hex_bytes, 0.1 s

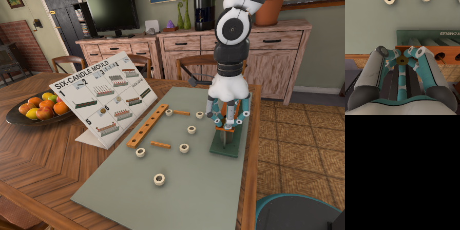R 121 315 406, 0 100 0, 98 0 22, 24, tips 0 -20 146, 18 -6 146, 11 16 146, -13 16 146, -19 -7 146. Base. Camera 455, -7 56 83, 99 12 0

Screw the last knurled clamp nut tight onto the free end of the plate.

7FE7FC7FA7FF7FE8C6EFC8007B482C8597E18338408478347BD84F83C7937E1840800800800
